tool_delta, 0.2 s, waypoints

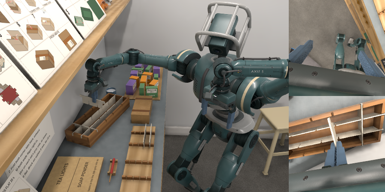R -291 757 1299, -7 100 3, -42 0 -91, 2. L 258 601 872, 0 100 0, -60 0 80, 110. Base. Camera 943, -1 49 87, 100 3 0

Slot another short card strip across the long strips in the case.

R502501530500500500498 L500500500 B500500500
